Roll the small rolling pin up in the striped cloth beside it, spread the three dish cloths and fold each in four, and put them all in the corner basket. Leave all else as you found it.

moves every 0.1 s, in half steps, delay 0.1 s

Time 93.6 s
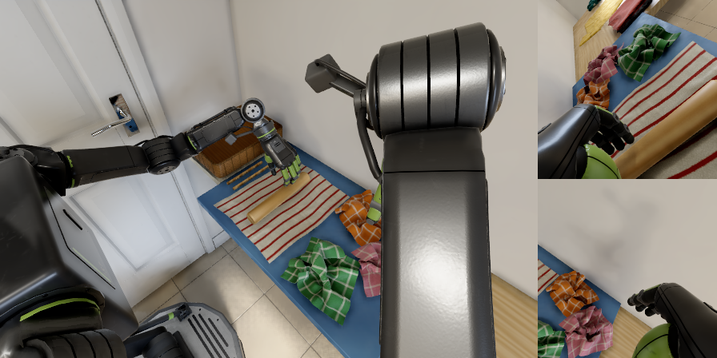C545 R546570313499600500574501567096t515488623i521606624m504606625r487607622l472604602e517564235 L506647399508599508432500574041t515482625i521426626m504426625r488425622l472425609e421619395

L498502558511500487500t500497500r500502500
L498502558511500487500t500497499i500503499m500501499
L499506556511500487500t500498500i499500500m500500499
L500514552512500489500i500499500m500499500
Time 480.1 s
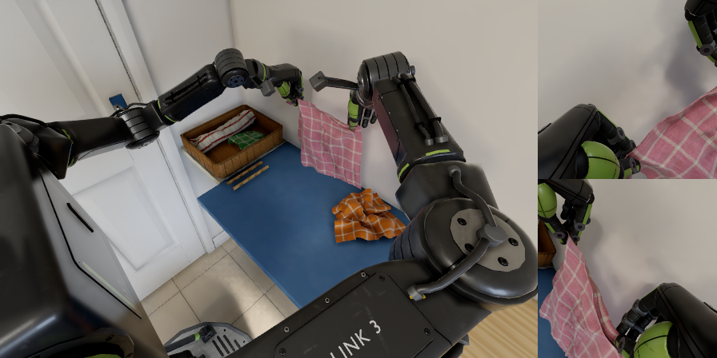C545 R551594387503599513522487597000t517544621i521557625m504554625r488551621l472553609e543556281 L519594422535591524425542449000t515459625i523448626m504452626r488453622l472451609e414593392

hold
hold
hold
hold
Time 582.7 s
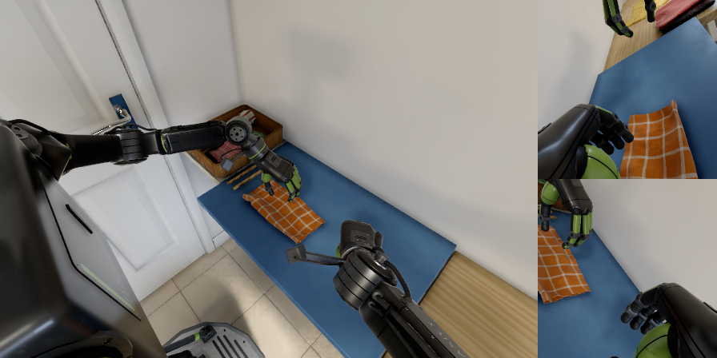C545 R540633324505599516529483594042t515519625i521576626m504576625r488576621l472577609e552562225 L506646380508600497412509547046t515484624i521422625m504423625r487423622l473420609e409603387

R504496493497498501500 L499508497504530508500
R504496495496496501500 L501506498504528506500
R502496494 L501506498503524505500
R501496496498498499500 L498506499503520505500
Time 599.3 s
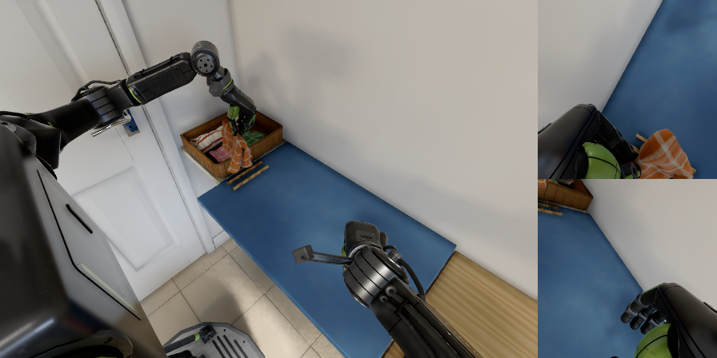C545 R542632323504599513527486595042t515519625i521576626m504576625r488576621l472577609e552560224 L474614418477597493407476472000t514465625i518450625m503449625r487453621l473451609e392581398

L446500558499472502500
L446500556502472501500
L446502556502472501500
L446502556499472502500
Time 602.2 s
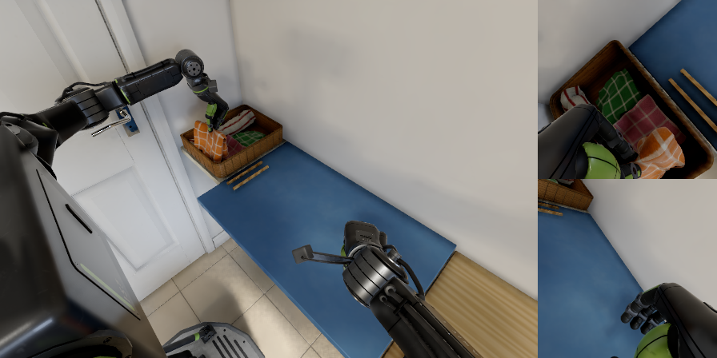C545 R541632323504599513527486595042t515519625i521576626m504576625r488576621l472577609e552559224 L451629441471592475430462439000t514464625i518450625m503449625r487452621l473451609e385581396

L514520509
L517518512500502500500
L519518512
L519518514502502501500
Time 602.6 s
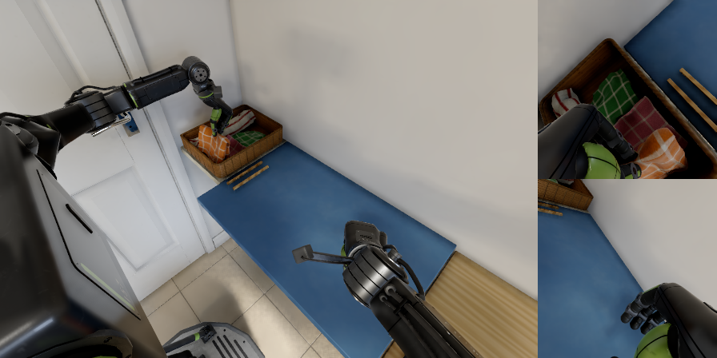C545 R542632323504599513527486595042t515519625i521576626m504576625r488576621l472577609e552559224 L454635443470592475429461441000t514464625i518450625m503449625r487452621l473451609e391584396

L519516514
L519516514
L519516514
L518516516
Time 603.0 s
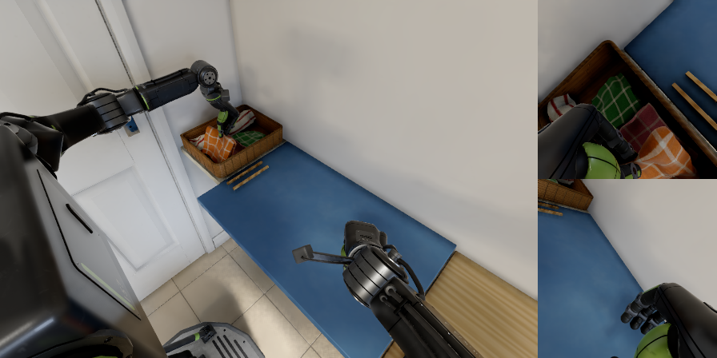C545 R542632323504599513527486595042t515519625i521576626m504576625r488576621l472577609e552559224 L458639446470592475429461442000t514464625i518450625m503449625r487452621l473451609e396585397

L518514516
L519516514
L519516514
L517518514
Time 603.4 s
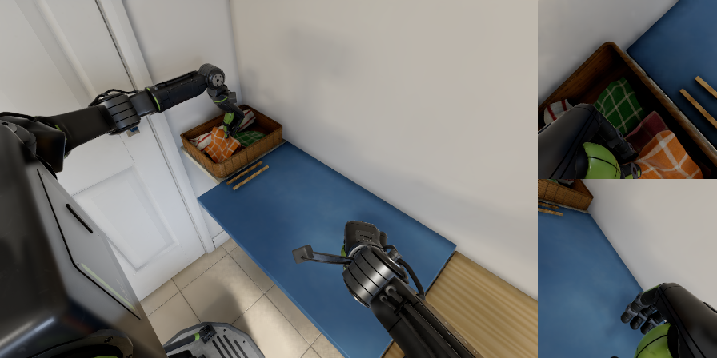C545 R542632323504599513527486595042t515519625i521576626m504576625r488576621l472577609e552560224 L462644450470592475429461442000t514464625i518450625m503449625r487452621l473451609e407586396

L515518513
L513518511503500499500
L510518507503500497500
L507514504
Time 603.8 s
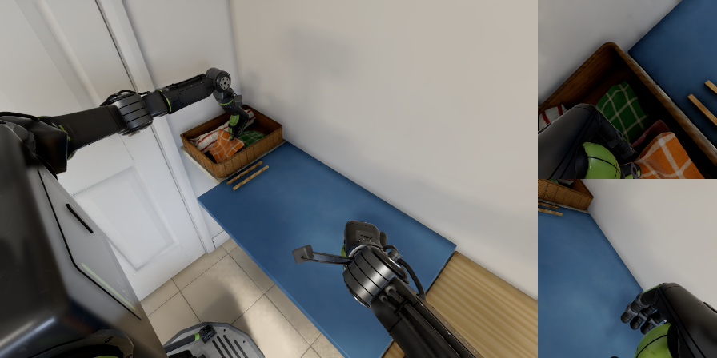C545 R542632323504599513527486595042t515519625i521576626m504576625r488576621l472577609e552560224 L465648453470592475429461442000t514464625i518450625m503449625r487452621l473451609e412586396

L503510503
L502504501
L499500497503500499500
hold
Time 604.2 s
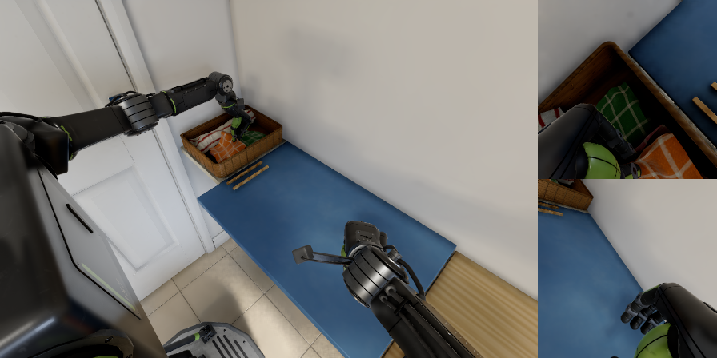C545 R542632323504599513527486595042t515519625i521576626m504576625r488576621l472577609e552559224 L467651455471593476428462441000t514464625i518450625m503449625r487452621l473451609e415586395

hold
L500496500
L502496501501500498500t503480492i501510496m501502498r500496501l498496501
L504494501501500496500t502498498i502492501m500489501r499485502l497485502
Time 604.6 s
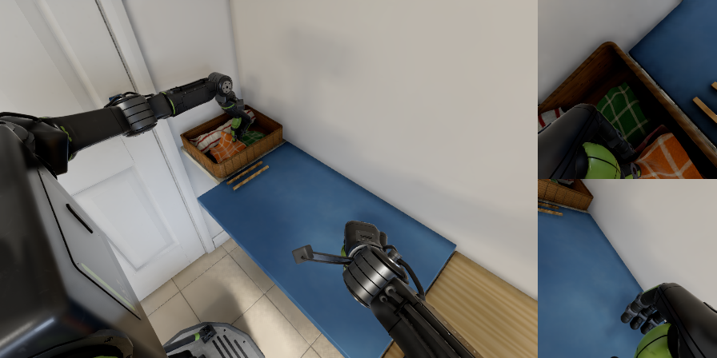C545 R541632323504599513527486595042t515519625i521576626m504576625r488576621l472577609e552560224 L466651455471593477428463441000t514464625i518450625m503449625r487452621l473451609e415586395

L504494501503500497500t501515499i503478501m500482500r499476501l499473500
L504494501504500495500t501519499i502474501m500477500r500474500l501478499
L501496503504500495500t500519500i501478499r501485499
L501496503504500495500t500509500i500488498m500491500r501492499l502493499
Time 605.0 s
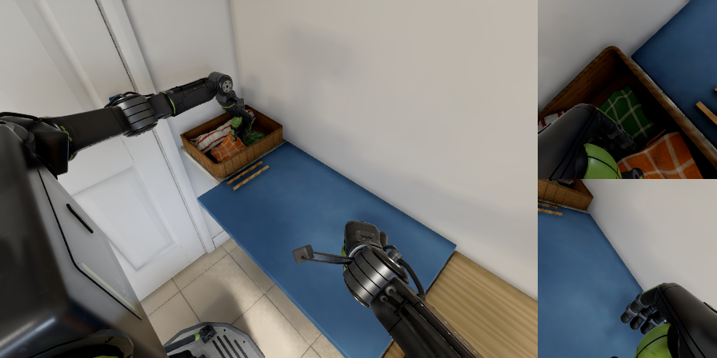C545 R542632323504599513527486595042t515519625i521576626m504576625r488576621l472577609e552560224 L468650456474594479427467440035t515479624i521430627m504428625r486426623l471425610e414586395

L504496501504500495500i500496499
L504496501504500495500
L504496501503500497500l500499500
L504496501503500497500
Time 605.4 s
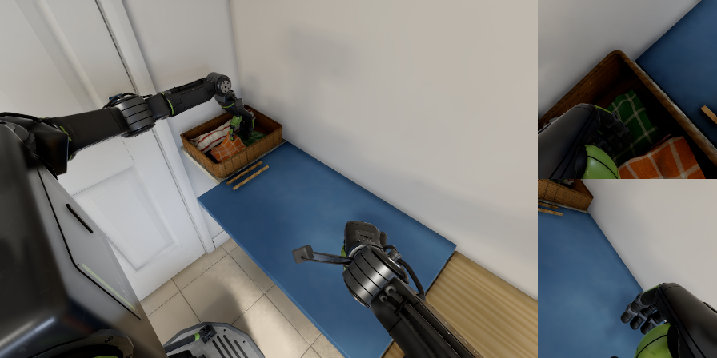C545 R542632323504599513527486595042t515519625i521576626m504576625r488576621l472577609e552560224 L469650457478596481426471440046t515484624i521423625m504423625r487422622l473421609e413587395

L506494502504500495500
L503494503504500495500
L501494503503500497500
L502496501503500497500
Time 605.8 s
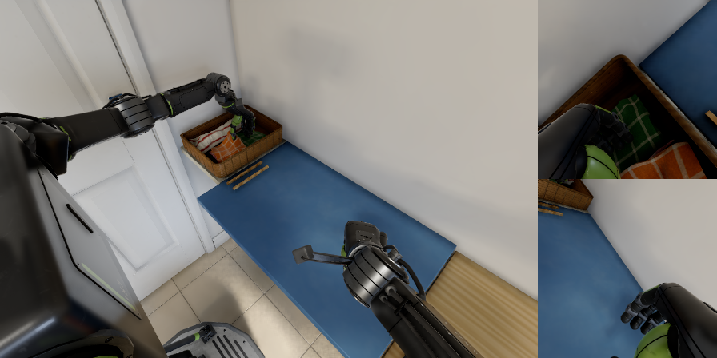C545 R542632323504599513527486595042t515519625i521576626m504576625r488576621l472577609e552560224 L470650458480597483425474439046t515484624i521423625m504423625r487422622l473420609e413587395

hold
L501496498
hold
hold
hold
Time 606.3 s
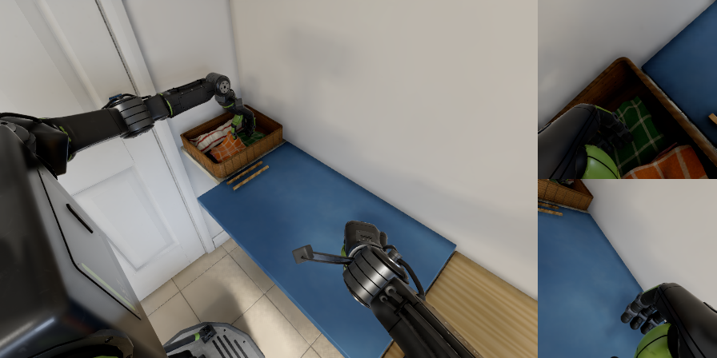C545 R542632323504599513527486595042t515519625i521576626m504576625r488576621l472577609e552559224 L471649459481597485425476439046t515484624i521423625m504423625r487422622l473420609e412587395

hold
hold
L499496496
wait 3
L499482496503500497500t500511500i500488500m500488500r500488500l500489499e486492506
L500464494506500496500t500512500
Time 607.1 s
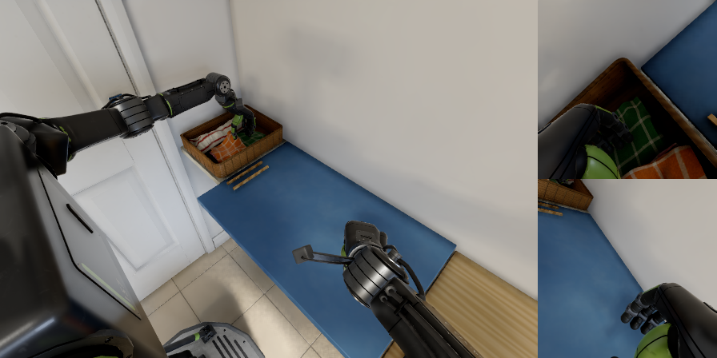C545 R542632323504599513527486595042t515519625i521576626m504576625r488576621l472577609e552560224 L471649458481597485425476439047t515484624i521422625m504423625r487422622l473420609e411587395

L499446491507500492500
L501440484507502490500t500504500
L504438474507502490500
L509440465505504491500
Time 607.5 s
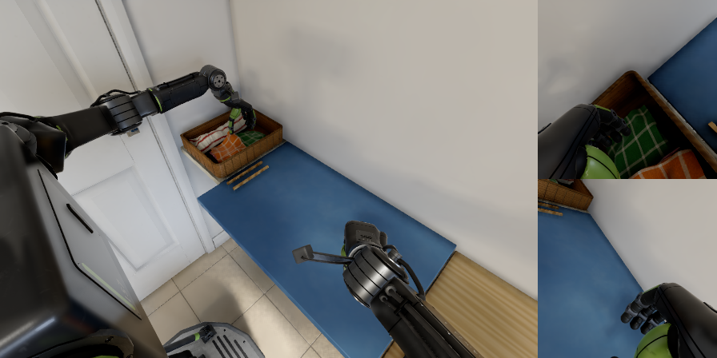C545 R541632323504599513527486595042t515519625i521576626m504576625r488576621l472577609e552559224 L471638456487599491423484438070t515496624i521411625m504411625r487410622l473409608e400585397

L512440464505506491500
L512442462505506491500
L512450456504504493500
L516460449504504495500
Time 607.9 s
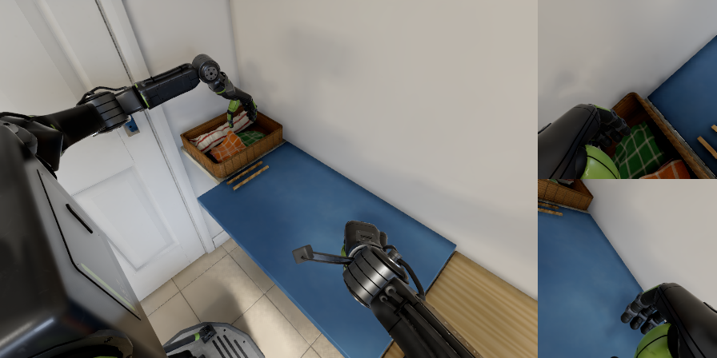C545 R542632323504599513527486595042t515519625i521576626m504576625r488576621l472577609e552559224 L474626449494600496420492441070t515496624i521411625m504411625r487410622l473409608e393584397

L519470441504504495500
L520474437
L520476437501502496500
L522478438501502496500
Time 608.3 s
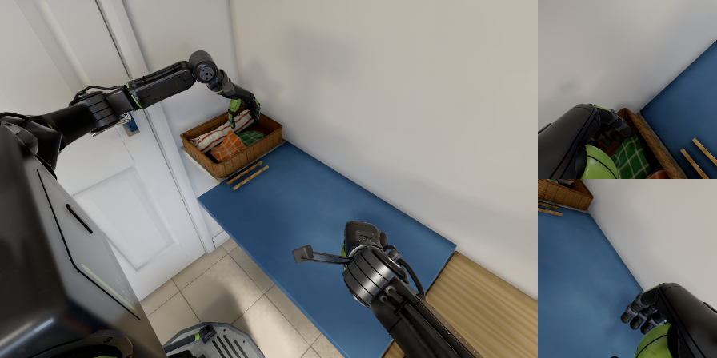C545 R542632323504599513527486595042t515519625i521576626m504576625r488576621l472577609e552559224 L478620439496600498419496442070t515496624i521411625m504411625r487410622l473409608e391584396

L518480443501502496500
L516482449501502496500
L513484458501502496500
L510488468501502498500
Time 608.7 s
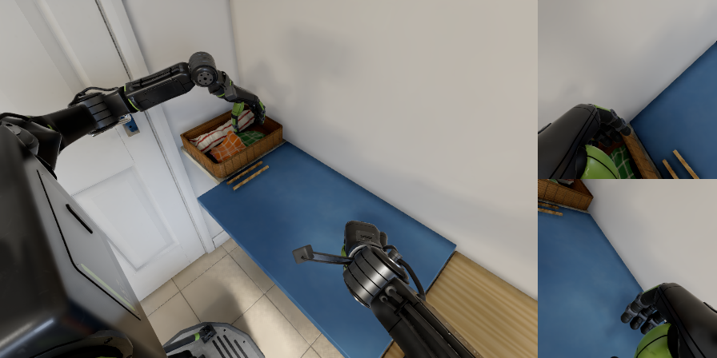C545 R542632323504599513527486595042t515519625i521576626m504576625r488576621l472577609e552559224 L483616426500600500418500443070t515496624i521411625m504411625r487410622l473409608e390584396

L504492482
hold
L499498497
hold
L498498499t500494500i500506500m500506500r500506500l500506501
L496500511503498499500t500488500i500512500m500512500r500512500l500514501
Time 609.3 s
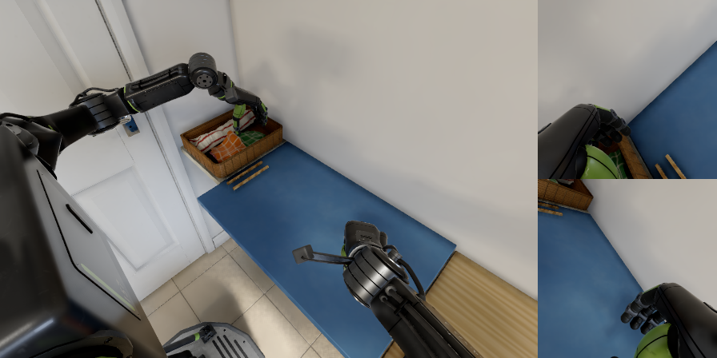C545 R542632323504599513527486595042t515519625i521576626m504576625r488576621l472577609e552559224 L484615423500600500417500444070t515496624i521411625m504411625r487410622l473409608e391585396

L493504523t500488500i500512500m500512500r500512500l500513500
L490510537503496497500t500489500i500512500m500512500r500512500l500510500
L489514547503494497500t500490500i500512500m500512500r500512500l499511500
L488516551504492495500t500491500i500512500m500512500r500513500l499510500
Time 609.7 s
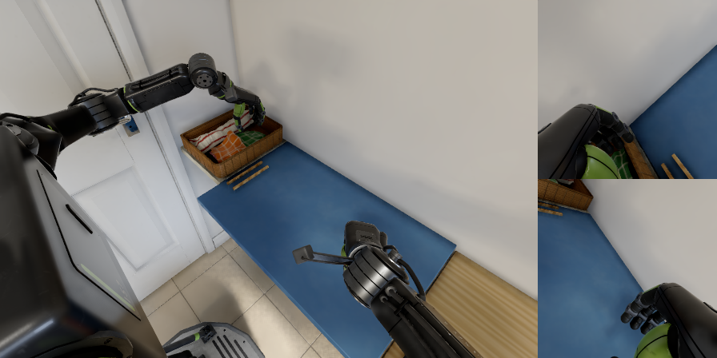C545 R542632323504599513527486595042t515519625i521576626m504576625r488576621l472577609e552560224 L483617429502600502419502442041t515482625i521426625m504426626r487425622l473425609e390585396

L488514551504492495500t500490500i500505500m500506500r500506500l500504500
L486514550504492495500t500496500i500505500m500504500r500504500l500503500e497496501
L486514550503494497500t500496500
L488514551503494497500t500498499m500502499
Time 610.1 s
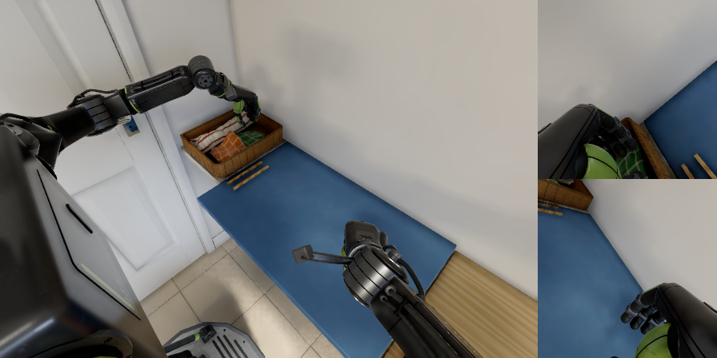C545 R542632323504599513527486595042t515519625i521576626m504576625r488576621l472577609e552559224 L480621440504600504422506437022t515473625i521435626m504436626r487435622l472433609e389585396

L488514551504494495500t501491498i500505499m500503499
L488516551504492495500t500498500i500500499m501500500
L489518549506492496500i500499500m500499500
L493526542506496496500
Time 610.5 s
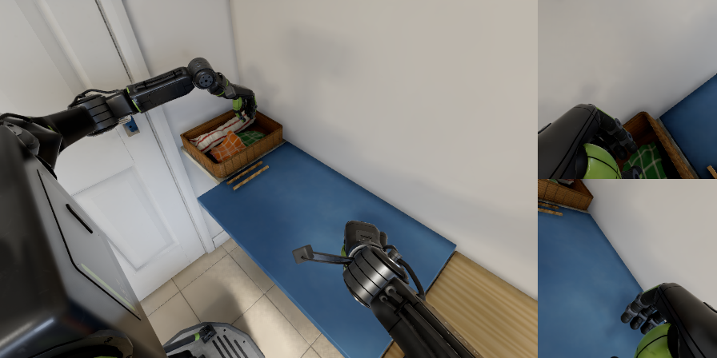C545 R542632323504599513527486595042t515519625i521576626m504576625r488576621l472577609e552560224 L478624452507600506426510434015t515468624i521439625m504438625r487436622l472434609e390586396

L495534536506498496500
L496540532506498496500
L498540533506496496500
L498540533504496495500
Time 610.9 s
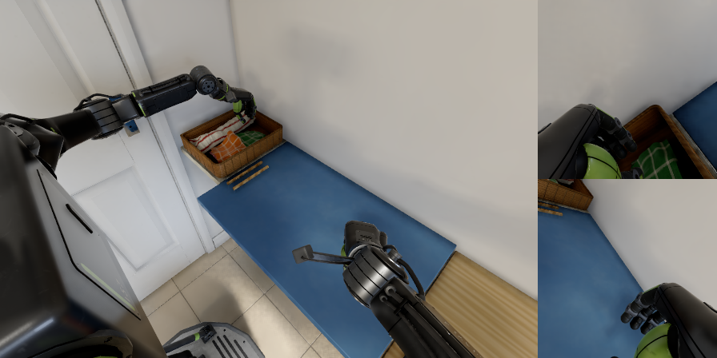C545 R542632323504599513527486595042t515519625i521576626m504576625r488576621l472577609e552560224 L477633460510599510427514433018t515470624i521437625m504436625r487436622l472434609e393589395

L498540533504498495500
L497542528506498496500
L497544522
L498548512503498499500
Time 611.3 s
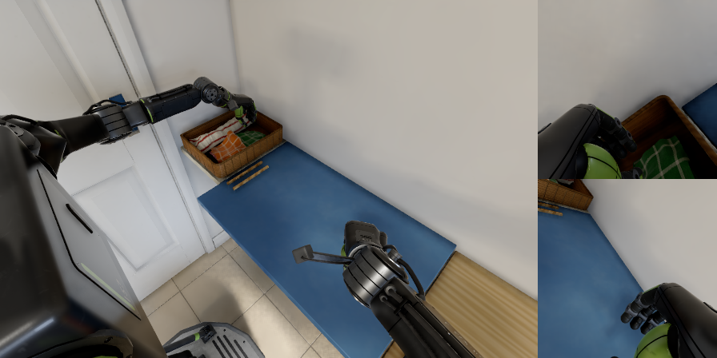C545 R542632323504599513527486595042t515519625i521576626m504576625r488576621l472577609e552559224 L477641467513598512429518432018t515470624i521437625m504436625r487436622l472434609e397591394

L499550504
L499548497
L499542497
L501534496
